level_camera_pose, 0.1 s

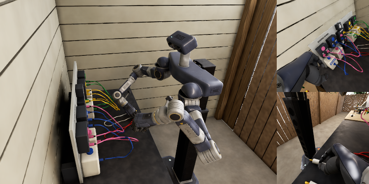R 10 994 1315, 51 82 27, 47 0 -88, 0, tips 16 36 124, 17 54 125, 6 44 71, -10 40 62, -21 39 56. L 18 628 716, -17 96 21, 96 22 -20, 12, tips 15 -28 124, 16 -66 125, 6 -44 75, -10 -40 66, -21 -39 59. Base. Camera 1014, 1 51 86, 100 -2 0
R503749579551582527547500412000t500500500i500500500m500500500r500500500l500500500 L505657429483596521596522480012t500500500i500500500m500500500r500500500l500500500 B500500500

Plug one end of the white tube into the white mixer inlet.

R503744578553582523540500409000t500511496i501490496m500500497r500500497l500500499 L505657429483596522596522480012r500500499l501500499
